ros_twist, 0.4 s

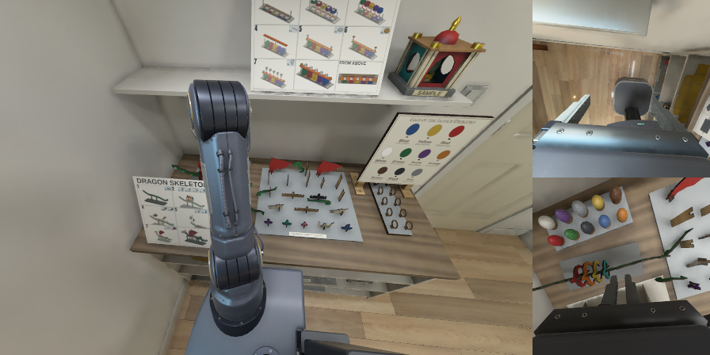R 210 -599 197, -2 -16 -99, -97 26 -2, 13. L 409 176 323, 0 0 -100, 0 -100 0, 110. Base. Head -86 49. Camera -23 -79 761, 5 -65 -76, -100 -7 0

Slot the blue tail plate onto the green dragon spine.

right_twist: {linear: {x: -0.220, y: 0.062, z: 0.040}, angular: {x: 0.05, y: -0.08, z: -0.49}}
right_gripper: {position: 0.016}
left_twist: {linear: {x: 0.000, y: 0.000, z: 0.000}, angular: {x: 0.00, y: 0.00, z: 0.00}}
left_gripper: {position: 0.110}
cmd_vel: {linear: {x: 0.000, y: 0.000}, angular: {z: 0.000}}
head: {pan: 0.00, tilt: 0.00}
